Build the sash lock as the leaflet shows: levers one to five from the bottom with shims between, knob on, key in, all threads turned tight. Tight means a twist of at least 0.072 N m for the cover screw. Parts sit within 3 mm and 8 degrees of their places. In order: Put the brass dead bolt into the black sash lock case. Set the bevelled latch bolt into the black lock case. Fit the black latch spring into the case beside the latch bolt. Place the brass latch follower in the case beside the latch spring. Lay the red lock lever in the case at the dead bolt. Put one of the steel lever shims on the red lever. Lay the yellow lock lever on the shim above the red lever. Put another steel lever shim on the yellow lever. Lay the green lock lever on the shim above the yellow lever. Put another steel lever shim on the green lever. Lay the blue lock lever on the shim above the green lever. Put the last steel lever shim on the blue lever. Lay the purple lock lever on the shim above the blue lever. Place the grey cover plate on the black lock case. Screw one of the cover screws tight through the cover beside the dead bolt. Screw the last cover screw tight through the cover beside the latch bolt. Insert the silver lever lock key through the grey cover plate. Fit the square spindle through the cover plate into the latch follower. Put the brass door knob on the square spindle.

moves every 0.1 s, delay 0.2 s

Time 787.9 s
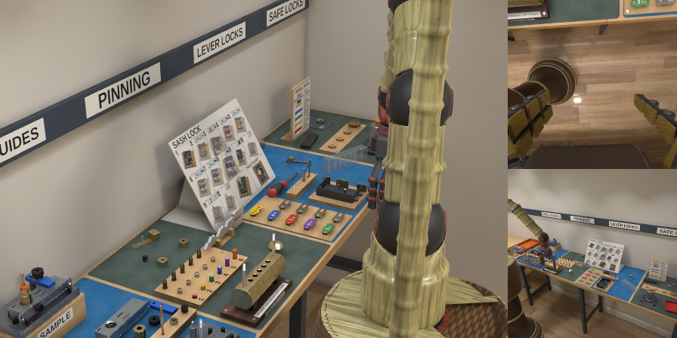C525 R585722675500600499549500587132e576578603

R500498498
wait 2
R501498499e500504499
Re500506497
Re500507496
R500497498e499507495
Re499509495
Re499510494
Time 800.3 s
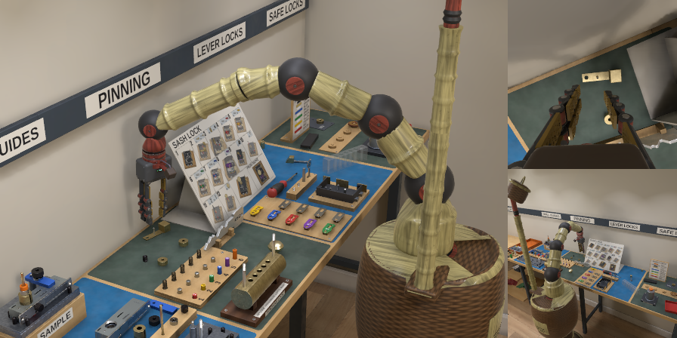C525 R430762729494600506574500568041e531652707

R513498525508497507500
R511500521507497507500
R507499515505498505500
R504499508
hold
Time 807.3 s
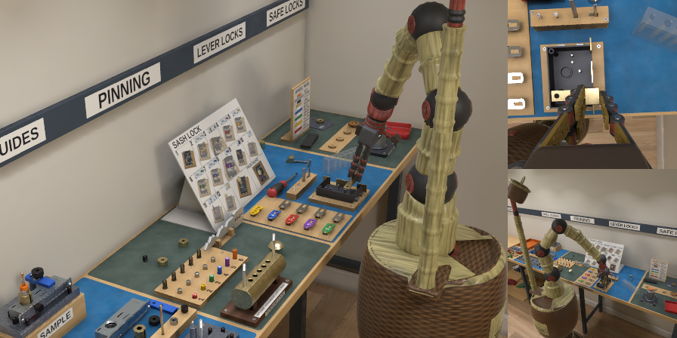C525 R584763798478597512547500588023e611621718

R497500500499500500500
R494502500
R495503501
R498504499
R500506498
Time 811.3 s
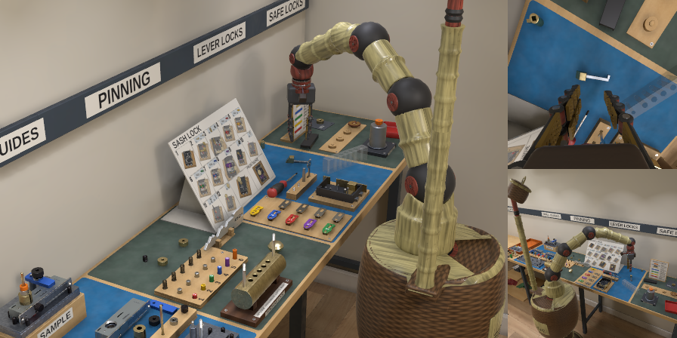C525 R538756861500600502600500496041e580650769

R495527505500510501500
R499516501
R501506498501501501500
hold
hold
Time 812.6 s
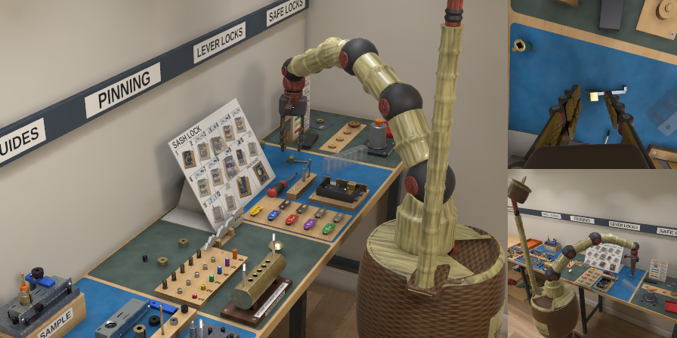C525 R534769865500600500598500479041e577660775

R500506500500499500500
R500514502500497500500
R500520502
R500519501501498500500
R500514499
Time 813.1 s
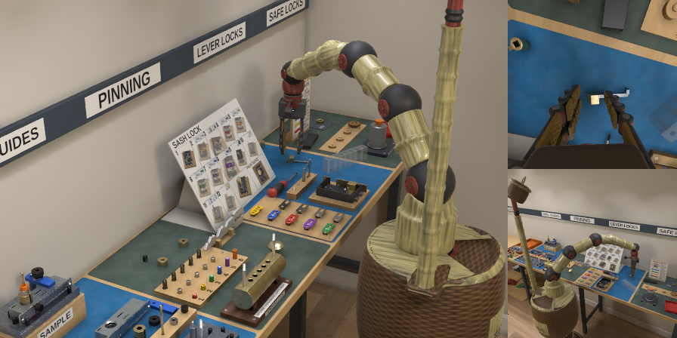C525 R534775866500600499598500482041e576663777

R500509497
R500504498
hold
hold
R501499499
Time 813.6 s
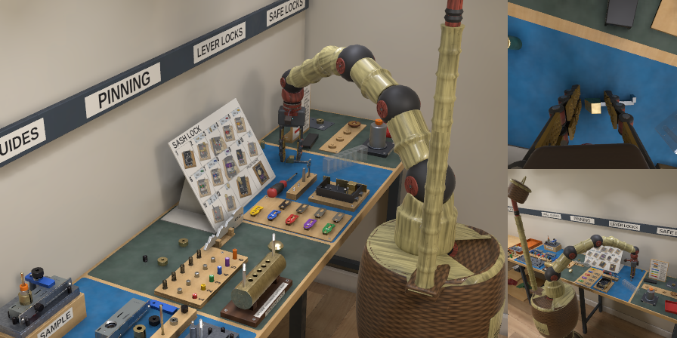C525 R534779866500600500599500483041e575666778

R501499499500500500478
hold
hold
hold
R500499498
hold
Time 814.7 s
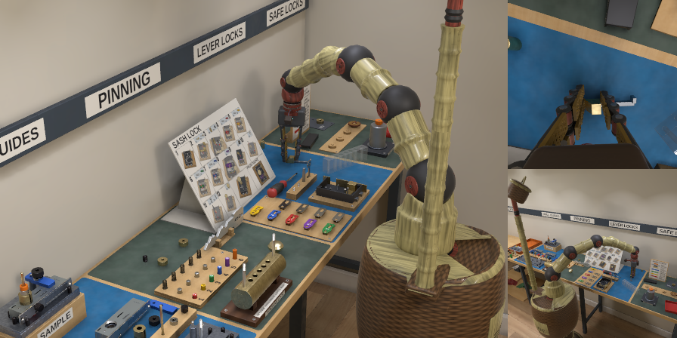C525 R534779866500600500599500483027e575666778

hold
hold
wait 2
R501488498500501500500
R501476497500502500500
R504460494501506500500
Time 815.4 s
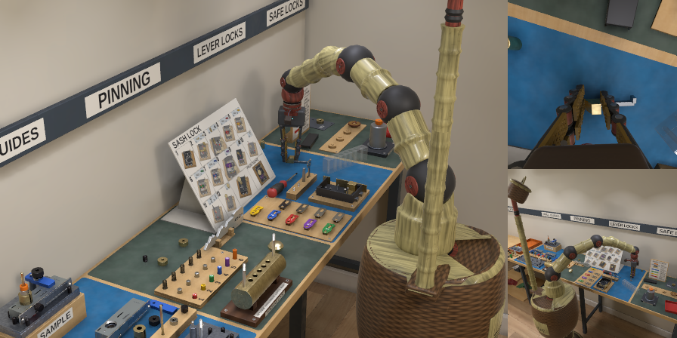C525 R534779865500600500598500483027e575665778

R508451487500511500500
R513447479500519500500
R517451471499526500500
R523463462499533500500
R526476456499537499500
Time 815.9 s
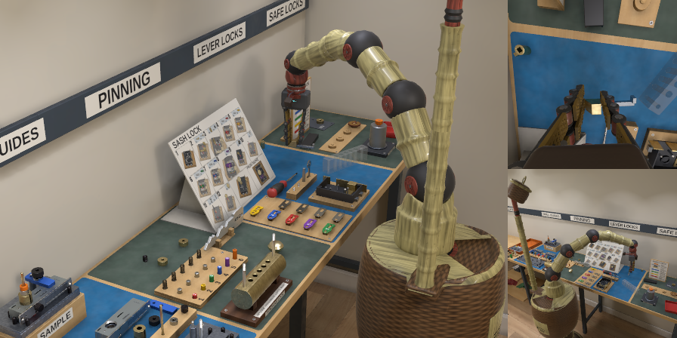C525 R539757858500600501591501458027e580649767

R529488453499539499500
R529494452499539499500
R529497452499539500500
R529497452499539500500
R529498452499539500500
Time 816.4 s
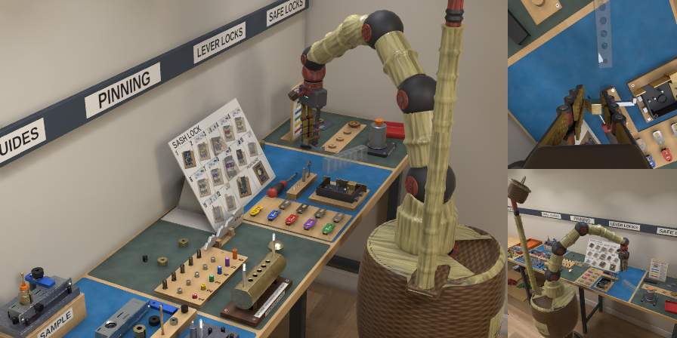C525 R552751835501600501545501411027e590632749

R529499453499538499500
R528504455499538499500
R525511459499538500500
R519524468499533500500
R512532480499526500500
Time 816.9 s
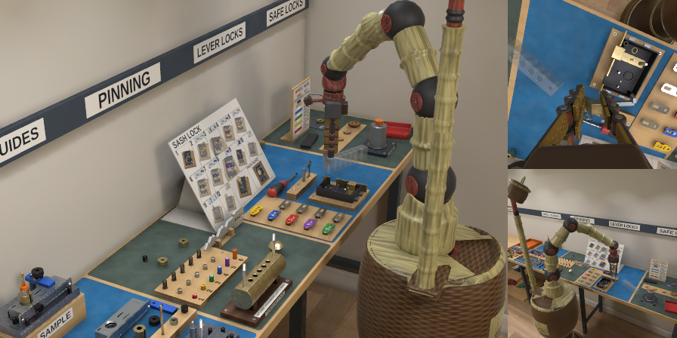C525 R567754810501600500473501404027e599623732

R506531489499517499500
R503522495500509500500
R501509497500504500500
hold
hold
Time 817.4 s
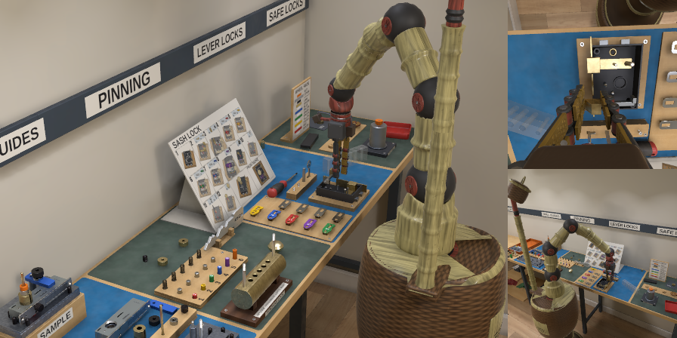C525 R570766806501600499452500412027e598626735

R501498499
hold
hold
R500498499
R500498499
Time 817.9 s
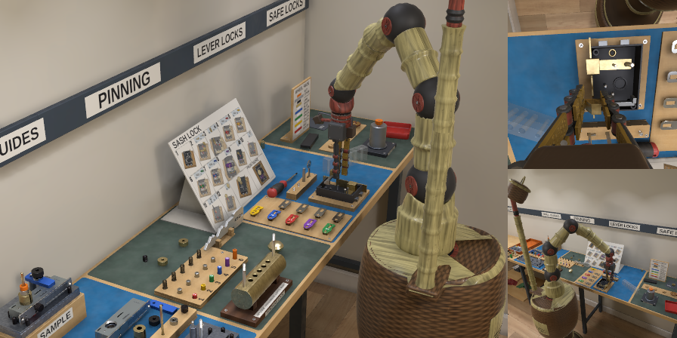C525 R570766806501600499452500412027e598626735

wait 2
R500502499501499500500
R500505499
R500507499
R500506499
R500508498
R500510498
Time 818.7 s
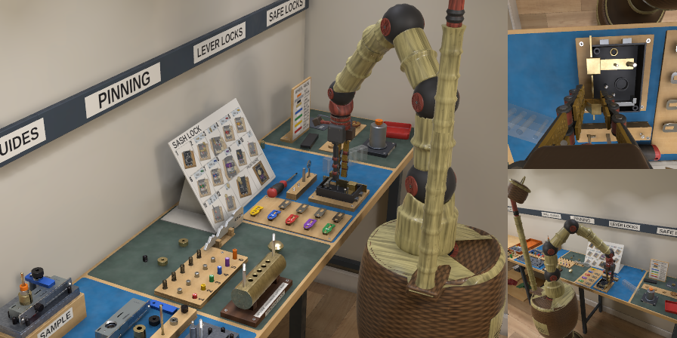C525 R570769807502600500453500412027e597627737

R501511499
R501510500
R501506499
hold
hold
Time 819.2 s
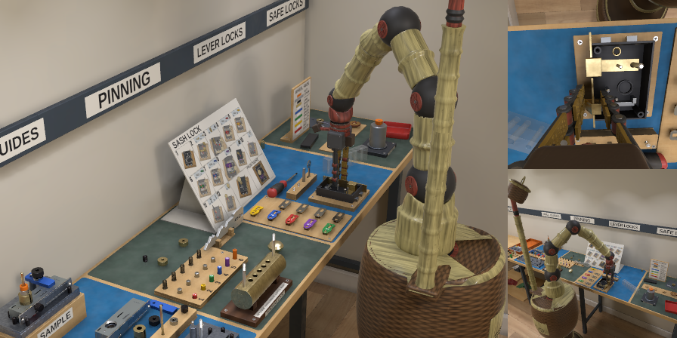C525 R570775807501600500453500412027e596629740

R500500498500500500510
R500500498500500500507
hold
hold
hold
hold
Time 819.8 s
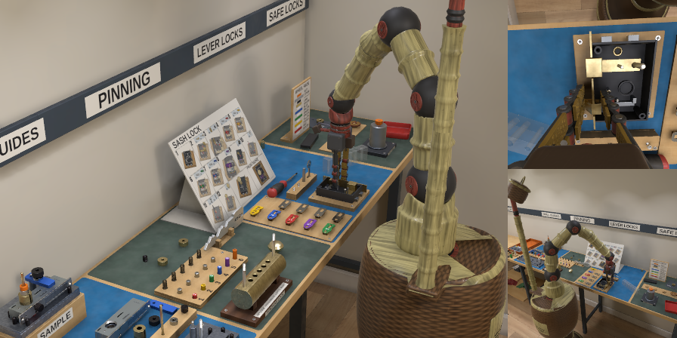C525 R570775807501600500453501412030e596629739

R500495499
R500489499
R501481499
R501475498
R501475498
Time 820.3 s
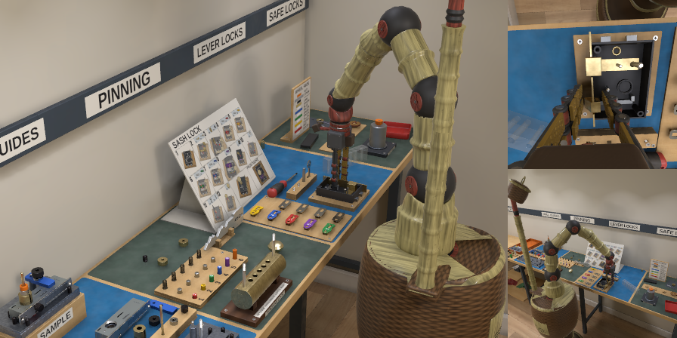C525 R569771807501600500453500412034e597628738

R500480499
R492480493500496500500
R477471483500490500500
R463471471500483500500
R453482463500477500500
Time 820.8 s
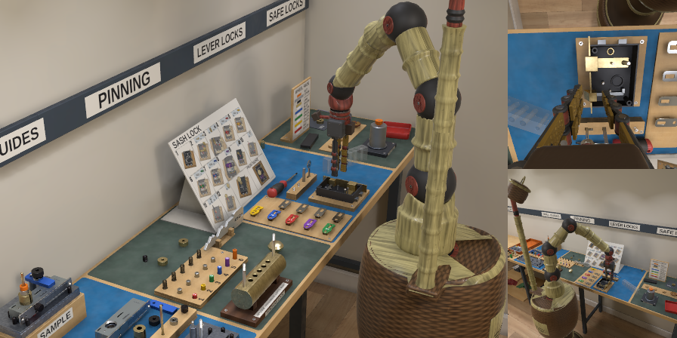C525 R564758803501600501461501408034e598623730

R449496459499473500500
R446500459499471500500
R447500459499471501500
R447499458499471501500
R447499458499471501500
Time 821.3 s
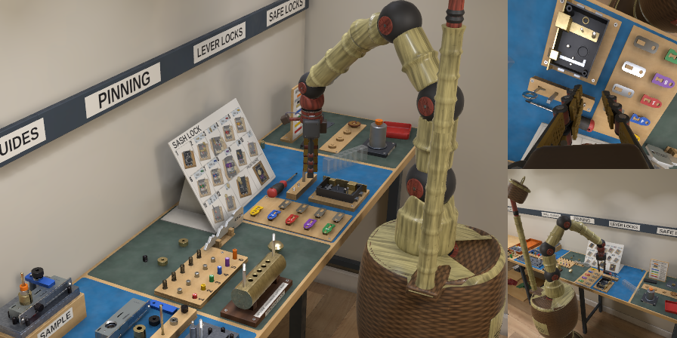C525 R540756785502600501503501400034e592621721

R447499459499471501500
R447499459499472501500
R447499459499472501500
R447499459499471501497
R447499459499471502497
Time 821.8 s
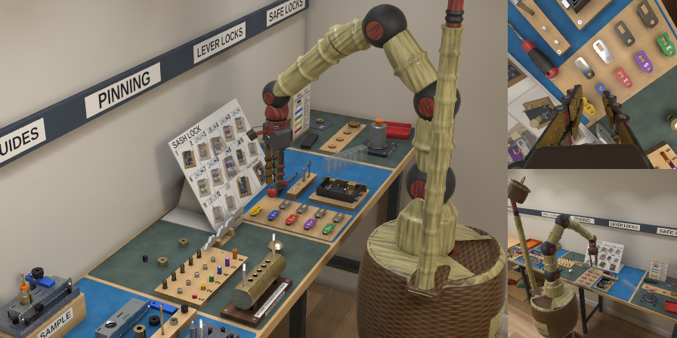C525 R513756765502600501551500414034e581623716

R447500459499472501497
R448500460499472501500
R447499460499471501500
R447499460499471501500
R448499460499471501500
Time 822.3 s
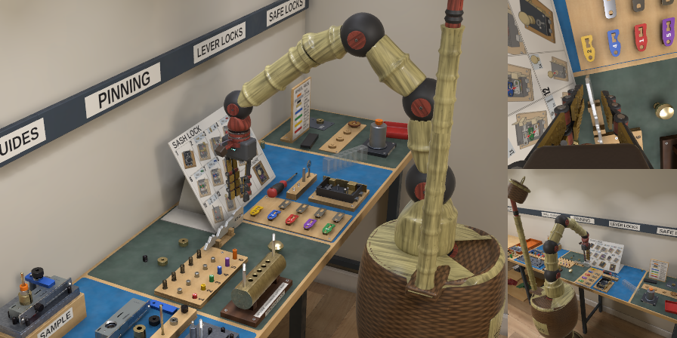C525 R482756742501600502588500453031e566627711

R448500460499471501500
R448499460499472501500
R448499460499472501500
R447499461499471501500
R448499461499471501500
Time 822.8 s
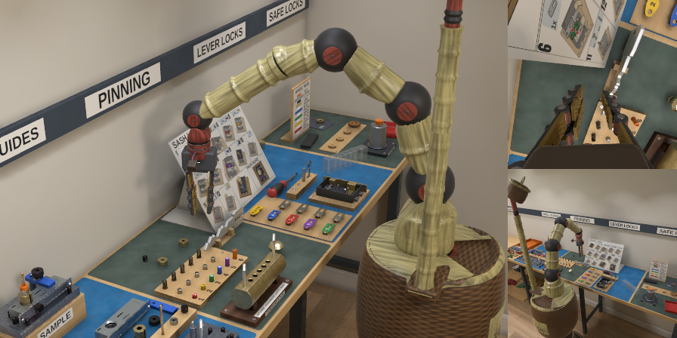C525 R455756722501600501600499501031e549636705

R448499460499472501500
R448499460499472501500
R454506464499475501500
R464518472499481501500
R478525483500489501500
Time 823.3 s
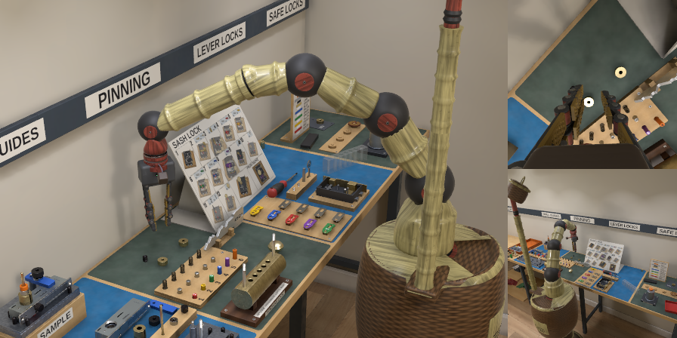C525 R431757704501600501590499544031e530651697

R490523493
R498515499
R501507501
R501500500499500501500
R501498500
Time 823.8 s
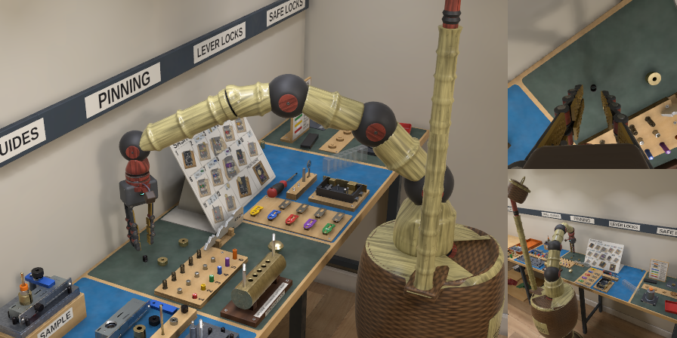C525 R425767700501600501585499552031e524660695

hold
R502503501
R503509501
R504516501500500501500
R504518501
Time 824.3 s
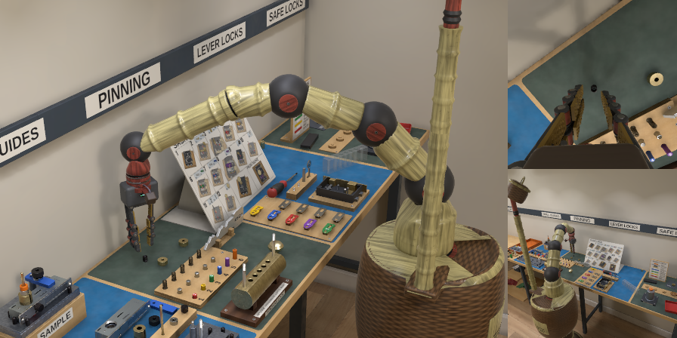C525 R425769700500600500585500552031e524660695

R503516500
R502512500
R501506500
R501502501
hold
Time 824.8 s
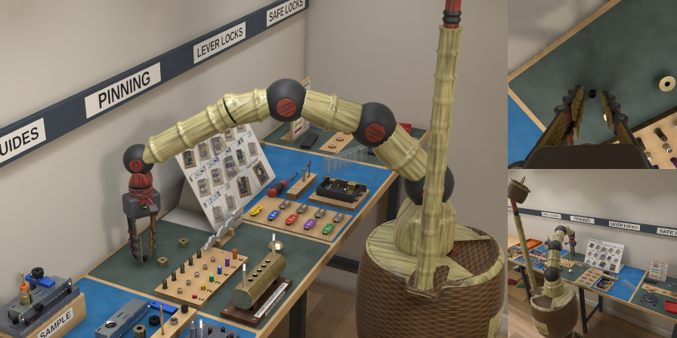C525 R425777700500600500585500552031e522663696

R502499500500500500478
R502498500
hold
hold
hold
hold
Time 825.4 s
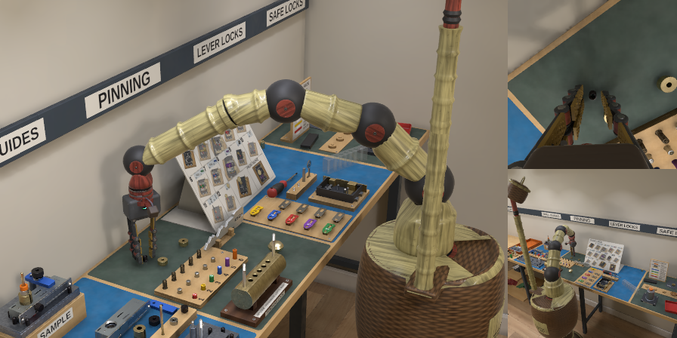C525 R425777700500600500585500552025e522663696

hold
hold
hold
hold
R502498500500500500497
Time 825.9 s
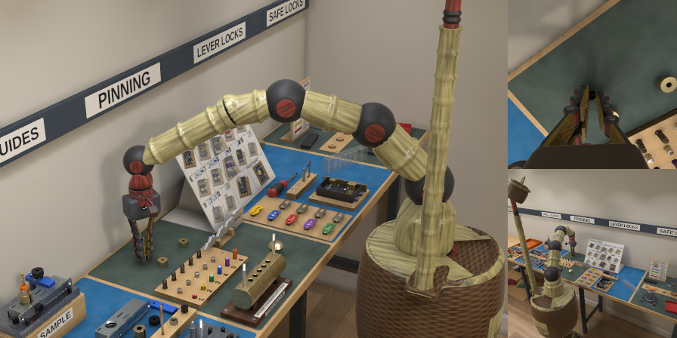C525 R425777700500600500585500552012e522663696

R502498500500500500497
R501498500500500500497
R501498501500500500497
R501498501500500500497
hold
R502498500
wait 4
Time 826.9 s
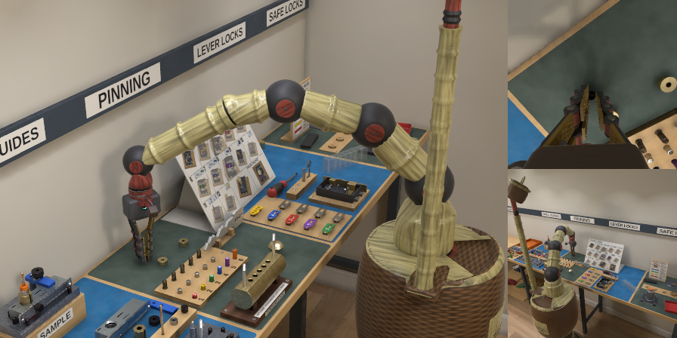C525 R425777700500600500585500552012e522663695

hold
R502497501
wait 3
R502487501
R504474502
R508457505500501501500
R517450510500502500500
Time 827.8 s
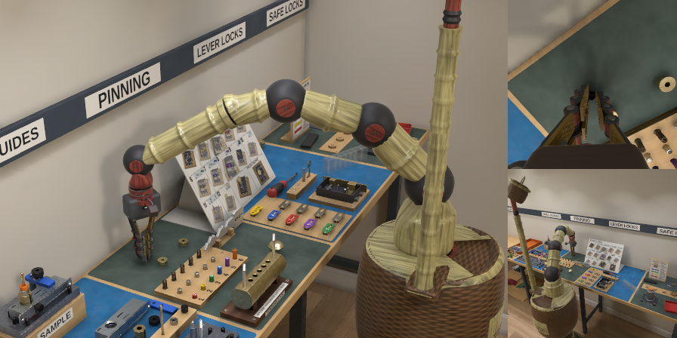C525 R426772700500600500585500552012e524661696

R529454520500503500500
R542466530499503500500
R551481536499503500500
R554490539500503499500
R556498539501503499500
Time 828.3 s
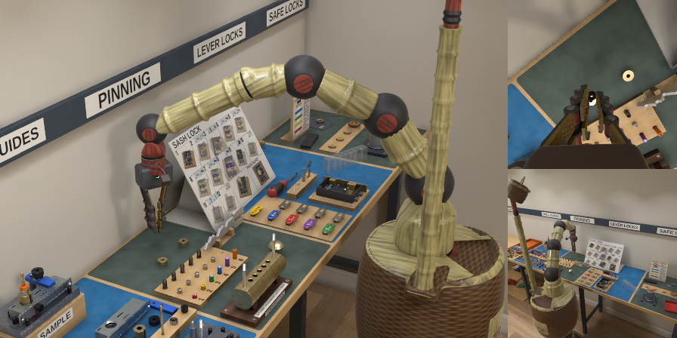C525 R441754711498600500587502549012e540642700

R556499539501503499500
R556499539500503499500
R556498539500503499500
R556499540
R556499539501502499500
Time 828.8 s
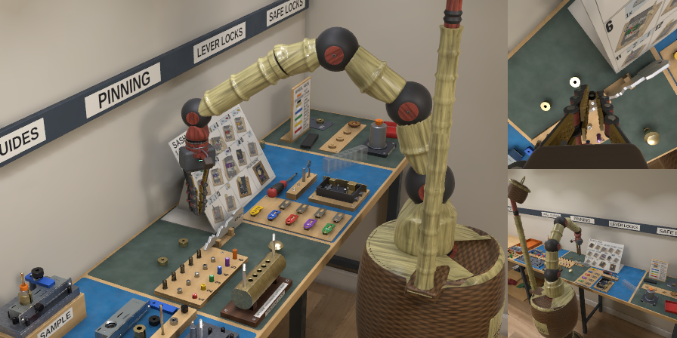C525 R467753729499600500590502544012e559630707

R555499539500503499500
R555499539500503499500
R556500540501503499500
R556499540501503499500
R556499540
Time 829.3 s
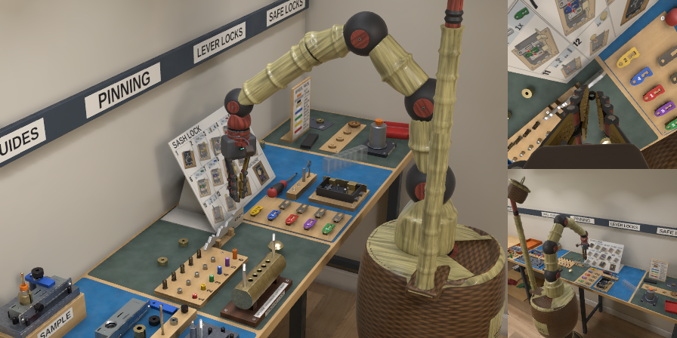C525 R498754750499600499592502540012e576623712

R555499540501502499500
R555499540501503499500
R556499540501503499500
R556499540501503499500
R555499540501503499500
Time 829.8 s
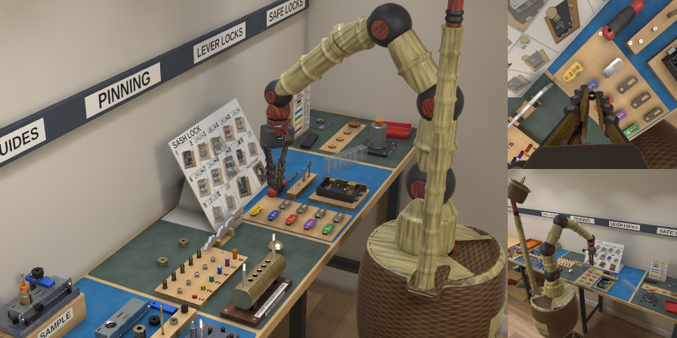C525 R526754770499600499593501535012e589620715

R555500539
R555499539501502499500
R556499539501503499500
R554501538501503499500
R546511533
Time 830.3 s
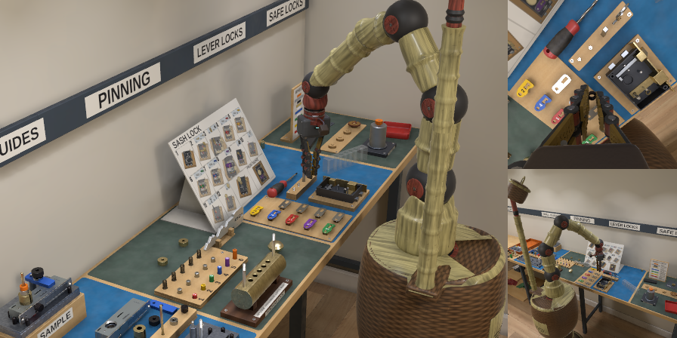C525 R554754790498600500595502531012e599619720

R535521526501501498500
R520525515
R508521506501501499500
R502512500
hold
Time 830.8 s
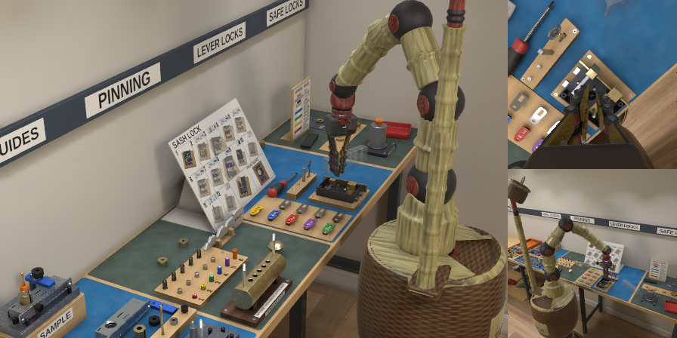C525 R569763801499600499596501529012e600623729

hold
hold
hold
R500499499
R499499498
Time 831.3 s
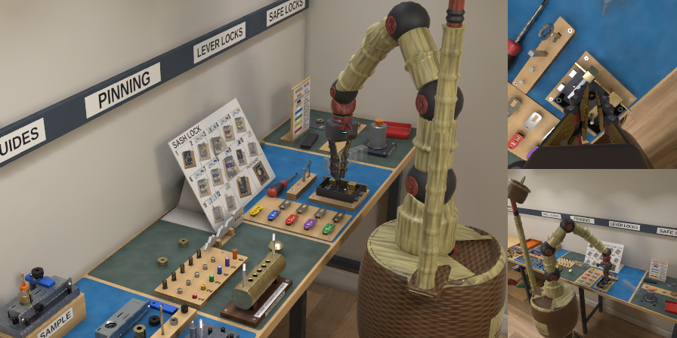C525 R569764801499600500596501529012e600623730

R499500498
R499499498
hold
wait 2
R502502497
R503506495500500499500
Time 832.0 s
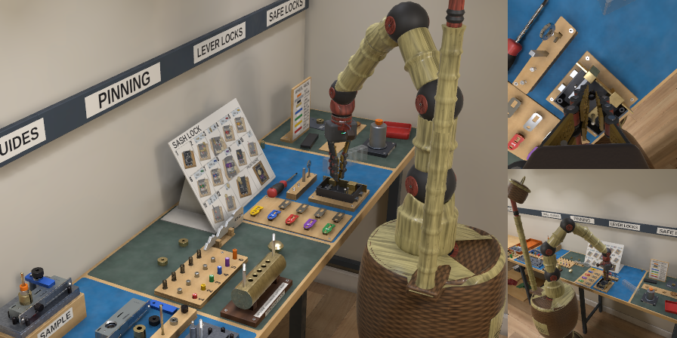C525 R569765800499600500596501529012e599624730

R503507495
R501505497
R500504498
R500505498
hold
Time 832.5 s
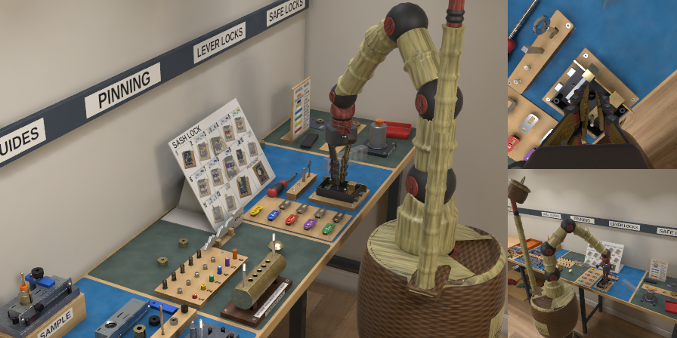C525 R569768799500600500596500529012e599625731

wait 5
R501498498
hold
hold
R501501498
R501505498
R501507498
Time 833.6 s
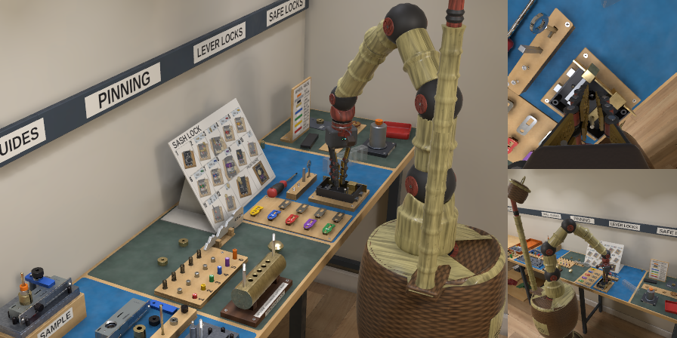C525 R569770799500600500596500529012e599625731

R500506498
hold
R500500498
hold
hold
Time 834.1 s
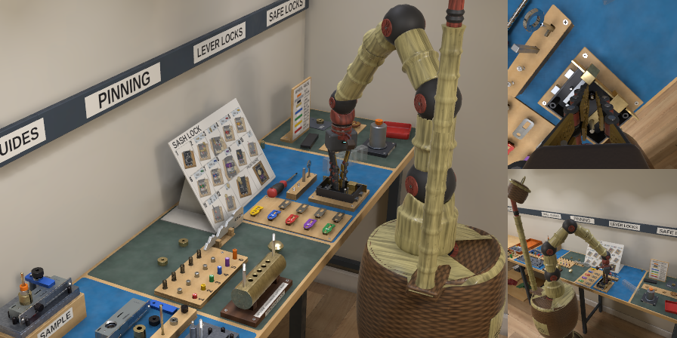C525 R569772799500600500596500529012e598626733

R501499498500500500507
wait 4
R500498499
hold
hold
R500493499
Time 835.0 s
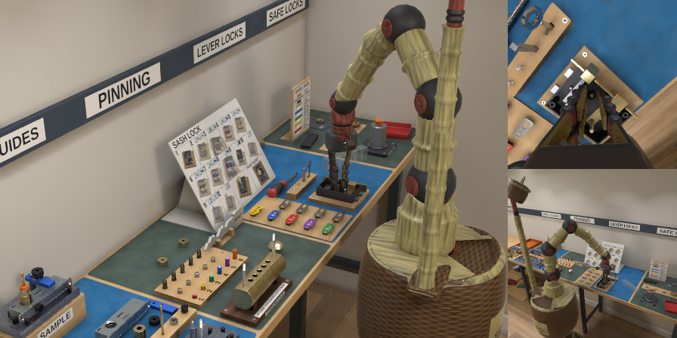C525 R570772799500600500596500529019e598626733

R500483499
R500476499
R501477498
R501478498
R500477499
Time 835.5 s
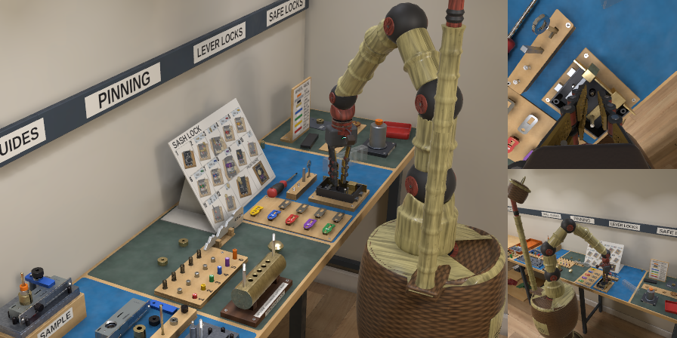C525 R569766799500600500596500529019e600623729

R500470499
R500462499
R500453499
R501451498
R501457499
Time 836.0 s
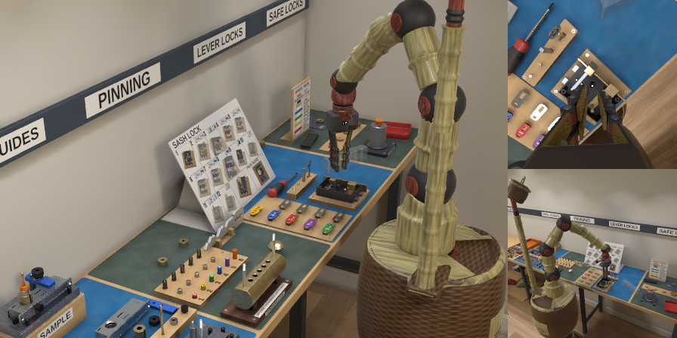C525 R569751799500600500596500529019e603618720

R500468499499500500500
R500481499
hold
hold
hold
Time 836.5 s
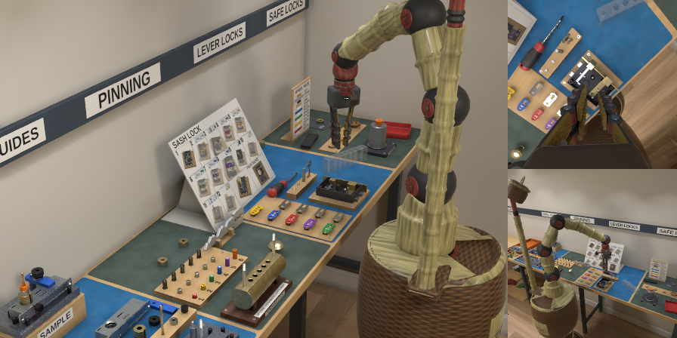C525 R569735799500600500596500529019e606615714

hold
hold
B500496500
B500489500
B500481500
R502499502 B500473500
